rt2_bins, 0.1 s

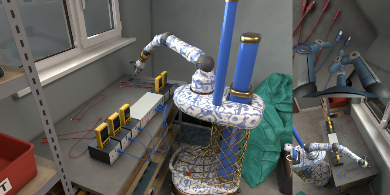R 727 -262 828, 49 9 -86, 28 -96 7, 26, tips 0 -38 142, -18 -10 95, -4 2 144. Base. Camera -190 1212 1501, 42 -78 -47, -89 -46 -4

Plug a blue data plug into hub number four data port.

0 133 129 123 128 128 128 209 128 128 128 128 128 128 128 128 128 128 128 128
